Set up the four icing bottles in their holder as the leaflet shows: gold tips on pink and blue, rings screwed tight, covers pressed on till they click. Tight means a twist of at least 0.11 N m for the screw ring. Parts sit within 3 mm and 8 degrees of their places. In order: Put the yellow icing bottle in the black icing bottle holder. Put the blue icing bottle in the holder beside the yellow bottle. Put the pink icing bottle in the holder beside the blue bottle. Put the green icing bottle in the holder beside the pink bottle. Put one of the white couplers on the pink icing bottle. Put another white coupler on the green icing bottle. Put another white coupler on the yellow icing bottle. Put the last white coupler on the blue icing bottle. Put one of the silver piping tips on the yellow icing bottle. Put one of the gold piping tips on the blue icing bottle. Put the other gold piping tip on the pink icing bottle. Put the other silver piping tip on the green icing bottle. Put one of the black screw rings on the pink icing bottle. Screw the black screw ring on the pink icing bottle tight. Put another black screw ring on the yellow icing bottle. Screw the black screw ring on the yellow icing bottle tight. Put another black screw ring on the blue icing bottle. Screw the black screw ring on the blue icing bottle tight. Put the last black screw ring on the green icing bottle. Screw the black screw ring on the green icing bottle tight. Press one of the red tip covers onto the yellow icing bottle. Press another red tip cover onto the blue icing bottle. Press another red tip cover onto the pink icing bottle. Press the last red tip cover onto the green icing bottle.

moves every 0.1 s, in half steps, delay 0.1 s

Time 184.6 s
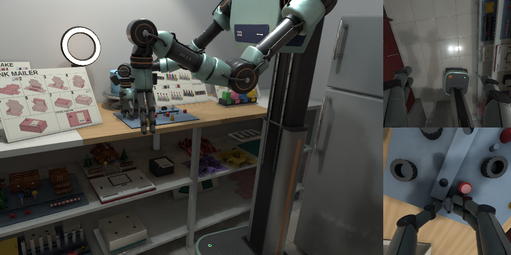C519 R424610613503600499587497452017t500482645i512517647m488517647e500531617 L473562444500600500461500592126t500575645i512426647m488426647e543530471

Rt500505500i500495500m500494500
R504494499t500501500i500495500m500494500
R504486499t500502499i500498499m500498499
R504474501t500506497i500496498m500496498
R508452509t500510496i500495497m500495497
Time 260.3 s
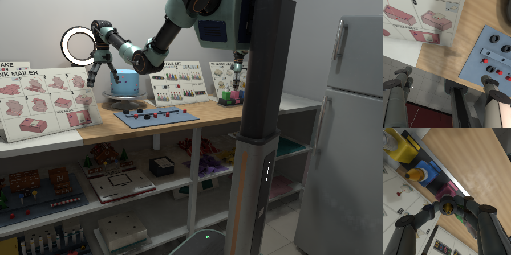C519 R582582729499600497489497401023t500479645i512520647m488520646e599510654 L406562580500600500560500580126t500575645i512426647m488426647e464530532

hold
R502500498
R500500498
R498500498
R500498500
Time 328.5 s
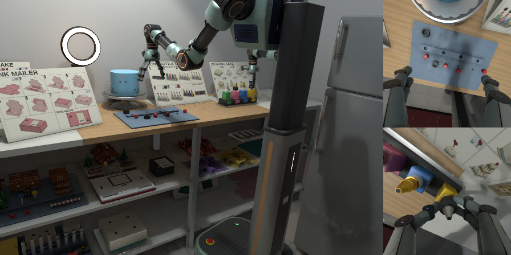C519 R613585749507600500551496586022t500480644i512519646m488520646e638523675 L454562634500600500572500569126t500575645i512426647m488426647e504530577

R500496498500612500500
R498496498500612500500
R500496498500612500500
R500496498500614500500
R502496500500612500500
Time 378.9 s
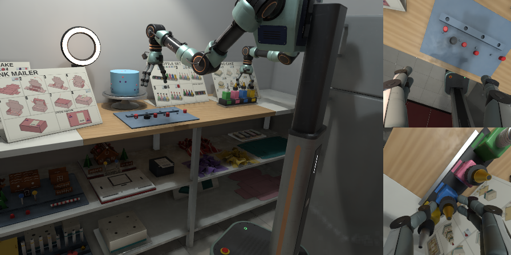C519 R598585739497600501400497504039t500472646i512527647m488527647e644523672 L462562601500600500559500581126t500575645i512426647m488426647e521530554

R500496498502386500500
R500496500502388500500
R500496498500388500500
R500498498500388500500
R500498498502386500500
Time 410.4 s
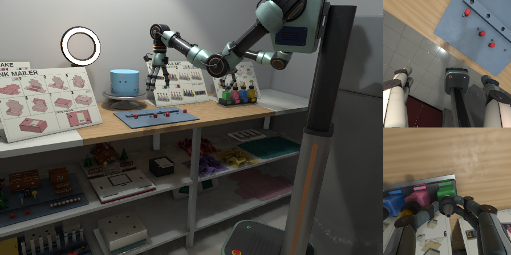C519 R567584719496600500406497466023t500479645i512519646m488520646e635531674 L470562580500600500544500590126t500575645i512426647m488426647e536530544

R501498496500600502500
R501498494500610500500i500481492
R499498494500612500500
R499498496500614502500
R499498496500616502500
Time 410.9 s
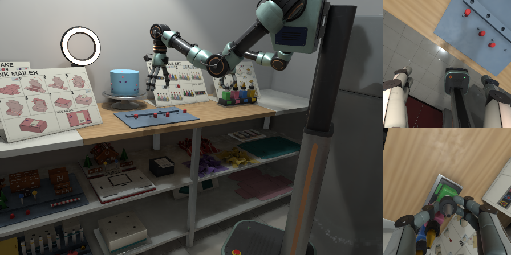C519 R566584718498600503414496551023t500479645i512519646m488520647e635532673 L470562580500600500544500590126t500575645i512426647m488426647e536530544

R499498496500618502500
R498498498500616502500
R498500498500618500500
R500498498500618500500
R500498498500618502500
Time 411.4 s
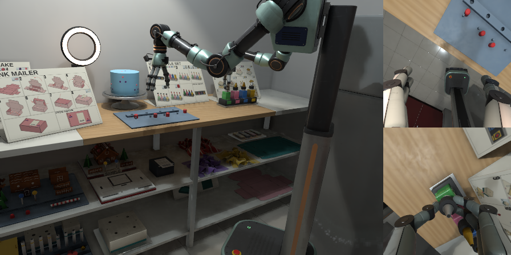C519 R566584718502600504505496600023t500480645i512519646m488520647e632533672 L470562580500600500544500590126t500575645i512426647m488426647e536530544

R500498498500618502500
R500498498500616500500
R500498500500618500500
R500498500500618500500
R502498500500614500500
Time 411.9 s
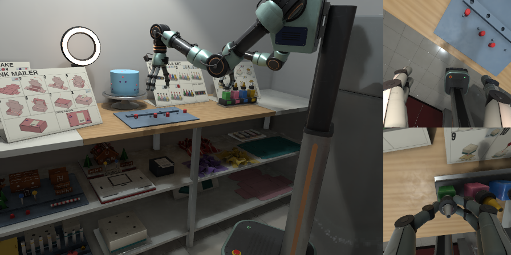C519 R566584719504600500595496532023t500480645i512519646m488520647e629532673 L470562580500600500544500590126t500575645i512426647m488426647e536530544

R502498498502600500500
R502498498502574500500
R502498498500550502500
R502498498500528502500
hold
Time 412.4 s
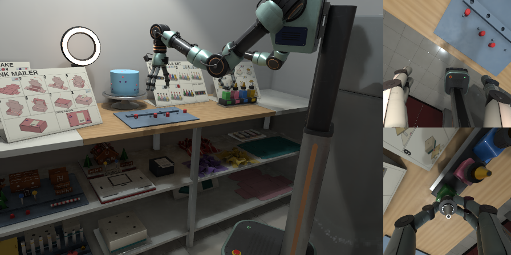C519 R566584719503600498596497472023t500480645i512519646m488520647e629531673 L470562580500600500544500590126t500575645i512426647m488426647e536530544

hold
Rt500522491i500483494m500480493
Rt500509497i500493498m500491498
Rt500499500i500501500m500501500
Rt500498500i500502500m500502500
Rt500497500i500503500m500503500
R501498496500496500500t500497500i500503500m500503500
R501498496500474500500t500495500i500505500m500506500
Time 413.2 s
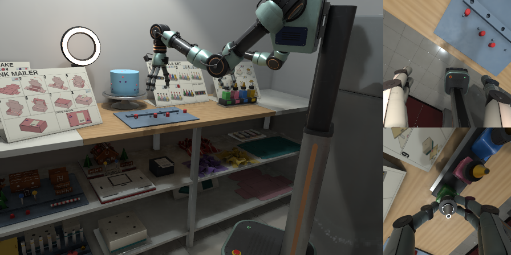C519 R566584719503600498595497470029t500476645i512522646m488523647e629531673 L470562580500600500544500590126t500575645i512426647m488426647e536530544

R501498496500448500500i500505500
R501498496502418500500m500503499
R501496496502394500500
R501496496500382498500
R501498496500380498500
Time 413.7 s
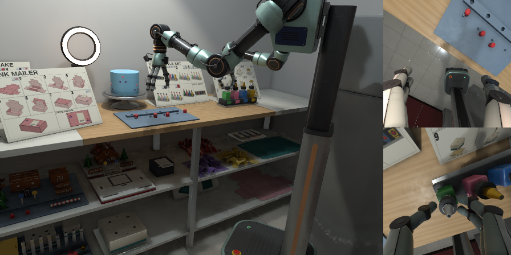C519 R566584719504600501593496536039t500472645i512527646m488528646e629532673 L470562580500600500544500590126t500575645i512426647m488426647e536530544

R501498494500380500500
R503498493500382500500
R503496495500380500500
R504496497500380500500
R504496497500384500500
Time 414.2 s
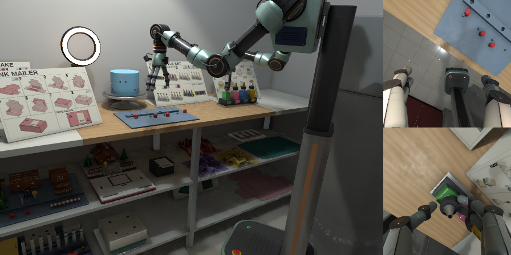C519 R566584718501600504509496600039t500472645i512528646m488528646e631533672 L470562580500600500544500590126t500575645i512426647m488426647e536530544

R504498497500384500500
R504498497500380498500
R504498497502382498500
R504498497500382500500
R504496499500386500500
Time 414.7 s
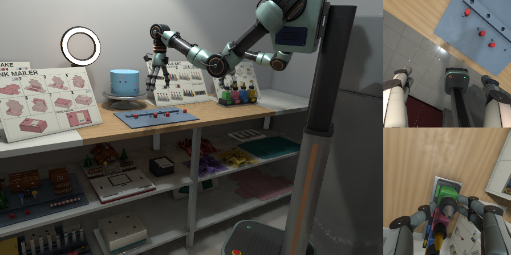C519 R566584718497600503410496544039t500472645i512528646m488528646e635532673 L470562580500600500544500590126t500575645i512426647m488426647e536530544

R504496501500388500500
R502498500500388500500
R502498500500386500500
R502496498500386500500
R500496500500386498500
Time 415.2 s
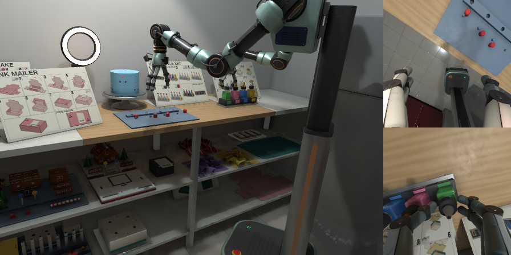C519 R567584719496600499412496453039t500472645i512528646m488528646e635531674 L470562580500600500544500590126t500575645i512426647m488426647e536530544

R500498500502388498500
R500498498502386500500
R500496498500386500500
R500496498500388500500
R500498498500388500500
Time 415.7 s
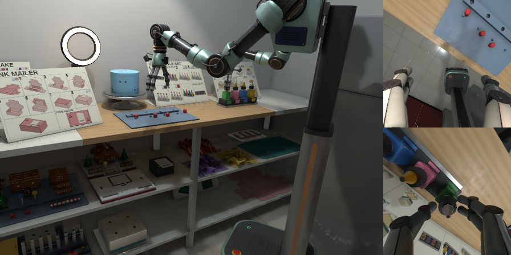C519 R566584719499600497506497400039t500472645i512528646m488528646e632531674 L470562580500600500544500590126t500575645i512426647m488426647e536530544

R500498498500398500500
R500496498502416500500
R499496496502444500500
R501498496500466500500
R502498498500484500500
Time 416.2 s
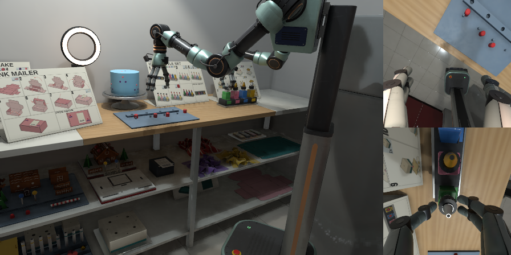C519 R566584719501600497565497424039t500472645i512528646m488528646e630531674 L470562580500600500544500590126t500575645i512426647m488426647e536530544

hold
hold
R502498498500500500500t500503500i500497500m500498500
Rt500504500i500496500m500496500
Rt500504500
R501496496t500504500i500496500m500496500
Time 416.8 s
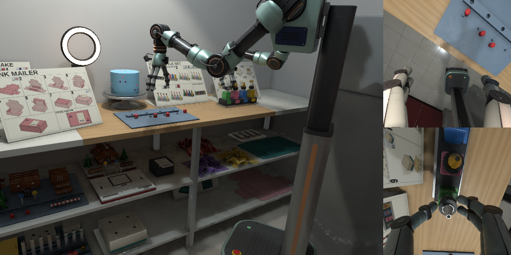C519 R566584719502600497568497427035t500474645i512526646m488526646e630531674 L470562580500600500544500590126t500575645i512426647m488426647e536530544

Rt500504500i500496500m500496500
Rt500504500i500496500
Rt500499500i500496500m500496500
R502498498500504500500t500501500i500501500m500501500
R504498497500524500500t500511496i500493498m500494498
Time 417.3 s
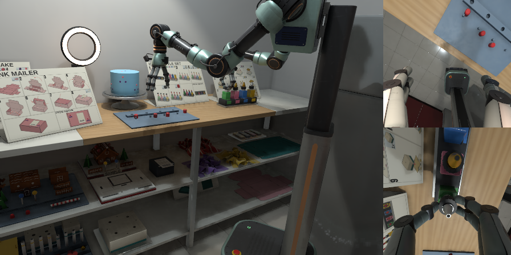C519 R566584719502600497568497427028t500476646i512521646m488521646e630531674 L470562580500600500544500590126t500575645i512426647m488426647e536530544

R504498497500548500500t500522491i500486495m500487495
R504498497500578500500t500527487i500480492m500480492
R504498497500598500500m500480493
R503496495500608500500t500524489i500480492
R503496495500612502500
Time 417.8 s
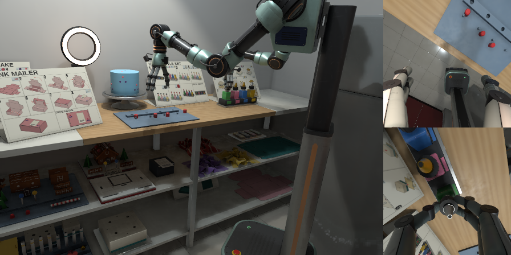C519 R566584719499600496501496400023t500481644i512520646m488520645e632531674 L470562580500600500544500590126t500575645i512426647m488426647e536530544

R503496495502612502500
R503498495500610500500
R501498496500610500500
R501496494500610500500
R501498494500612502500
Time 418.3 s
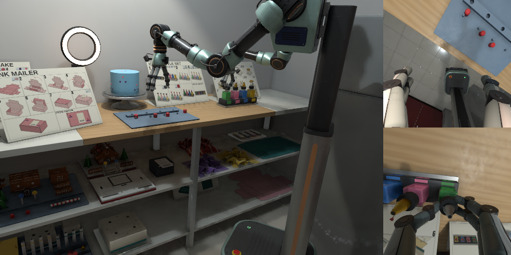C519 R567584719497600499421497439023t500480644i512520646m488520646e634531674 L470562580500600500544500590126t500575645i512426647m488426647e536530544

R501498494500612502500
R501496494500610500500
R499498494500614500500
R499498496500610500500
R499496496500612502500
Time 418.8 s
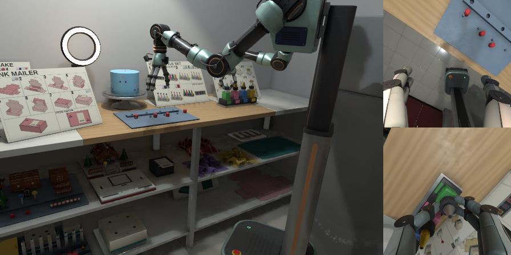C519 R566585718497600503407496538023t500480644i512520646m488520646e635532673 L470562580500600500544500590126t500575645i512426647m488426647e536530544

R499498496500612502500
R499496496500610500500
R499496496500612500500
R500498498500610502500
R500496498500612502500
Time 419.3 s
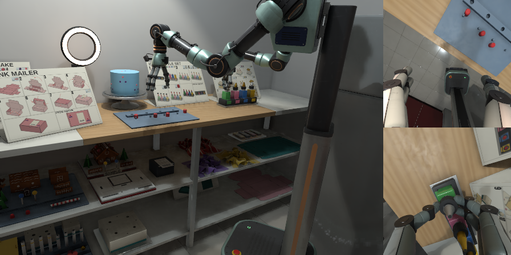C519 R566585718501600504496496600023t500480644i512520646m488520646e632533672 L470562580500600500544500590126t500575645i512426647m488426647e536530544

R500496498500610500500
R498496498500610500500
R500496498500612502500
R500496498500610502500
R502496500500610502500
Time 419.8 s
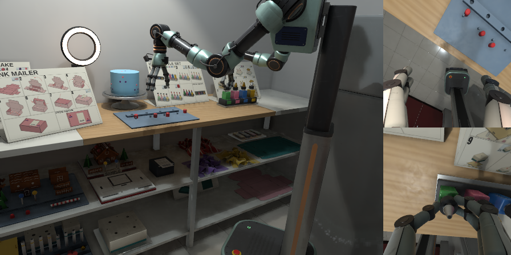C519 R566585719504600502577496563023t500480644i512520646m488520646e630533672 L470562580500600500544500590126t500575645i512426647m488426647e536530544

R502496500500610502500
R502496498500604500500
R502496498500584500500
R502496498500558500500
R502496498500538502500
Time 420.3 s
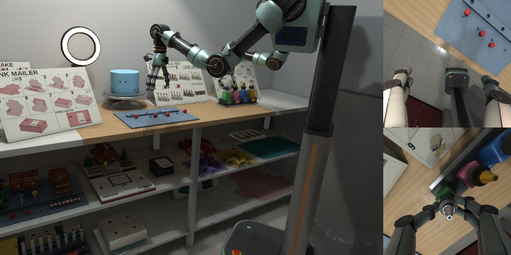C519 R566585719504600499598496480023t500480644i512520646m488520646e628532673 L470562580500600500544500590126t500575645i512426647m488426647e536530544

R502496498500520502500
hold
hold
hold
Rt500512496i500489497m500490497
Rt500499500i500499500m500499500
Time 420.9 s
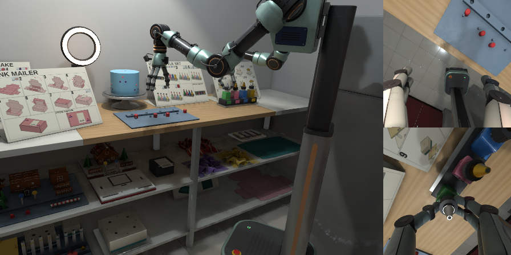C519 R566585719503600498595497468023t500480644i512520646m488520646e629532673 L470562580500600500544500590126t500575645i512426647m488426647e536530544

Rt500499500i500501500m500501500
Rt500498500i500503500m500503500
Rt500498500i500504500m500504500
R502496498500496500500t500498500i500504500m500504500
R501496496500478500500t500498500
R501498496502454500500t500498500
